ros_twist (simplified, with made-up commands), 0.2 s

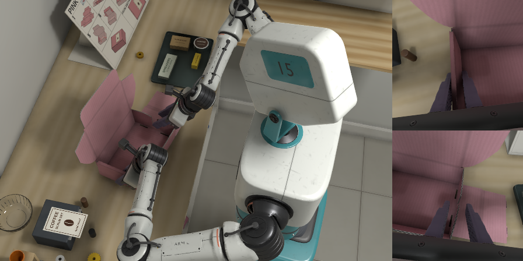R 463 -190 896, 57 -4 -82, -8 -100 0, 36. L 513 36 858, 48 -3 -88, -7 -100 0, 20. Base. Camera 83 718 2399, 14 -51 -85, -95 -30 2

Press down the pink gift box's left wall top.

right_twist: {linear: {x: 0.024, y: -0.003, z: -0.046}, angular: {x: 0.00, y: 0.00, z: 0.00}}
right_gripper: {position: 0.036}
left_twist: {linear: {x: 0.038, y: -0.002, z: 0.016}, angular: {x: -0.05, y: -0.78, z: 0.00}}
left_gripper: {position: 0.020}
cmd_vel: {linear: {x: 0.000, y: 0.000}, angular: {z: 0.00}}
